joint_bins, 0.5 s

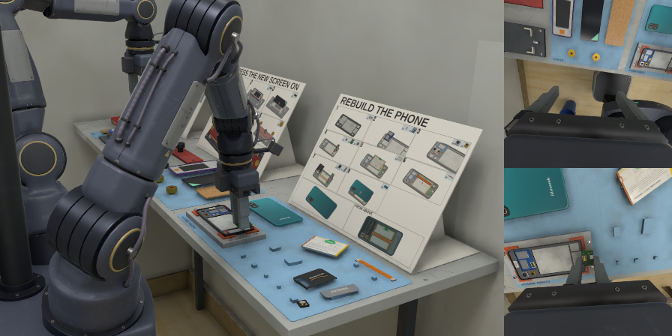R joints -27 36 5 106 -30 51 59, 411 -26 49, 6 -2 -100, -11 -99 2, 20. L joints -5 -3 -11 96 -21 85 -5, 355 346 241, 0 0 -100, 0 -100 0, 110. Torso joints 507. Base. Camera -147 -949 515, 51 80 -31, 85 -53 0

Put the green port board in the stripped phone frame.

130 140 134 119 134 131 120 38 128 128 128 128 128 128 128 255 128 128 128 128
